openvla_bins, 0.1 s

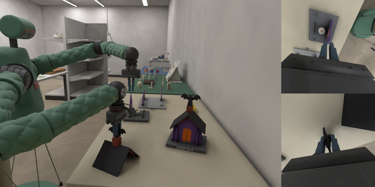R -107 191 890, -1 97 24, -34 23 -91, 19. L -57 -26 1192, -1 97 24, -100 -3 8, 8. Camera 435, 2 -97 -24

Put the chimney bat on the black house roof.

128 124 120 129 112 124 22 136 118 139 128 128 128 21
